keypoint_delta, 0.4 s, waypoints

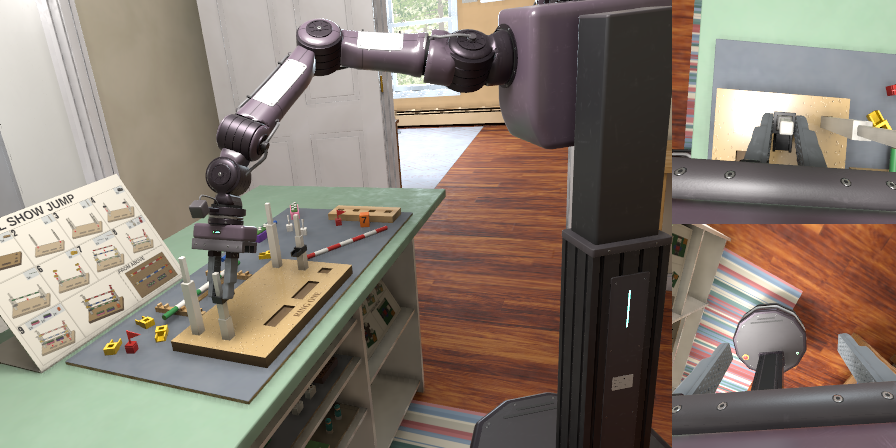R 554 280 1580, 0 100 0, 99 0 15, 110. L -259 436 905, -17 91 -37, -91 0 42, 22. Base. Camera 1379, -4 34 94, 99 11 0

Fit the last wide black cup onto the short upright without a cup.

R500500500 L499524501508500496493500503 B500500500
